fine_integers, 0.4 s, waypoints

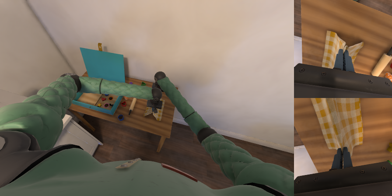R 758 30 104, 0 0 -100, 4 100 0, 4. L 589 42 106, 0 0 -100, 4 100 0, 3. Base. Camera 139 16 873, 59 11 -80, 18 -98 0
75815,3042,10409,-657,-31385,15,446,58884,4182,10585,567,31373,5,313,0,0,0

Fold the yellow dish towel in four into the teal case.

75970,3055,11374,-663,-31401,14,654,58851,4127,11460,566,31403,14,0,-1,-6,-4
